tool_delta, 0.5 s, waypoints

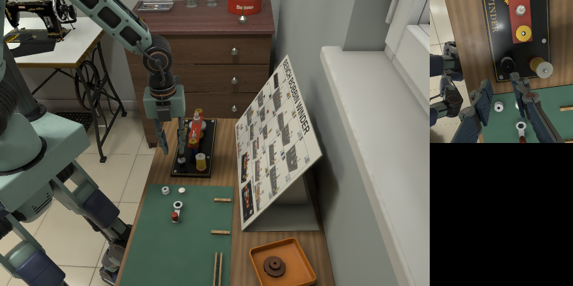R -141 610 670, 0 100 1, 100 0 5, 31. Base. Camera 1512, -3 67 74, 100 4 0

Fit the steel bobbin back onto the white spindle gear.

R420474545501499514500 B499500500
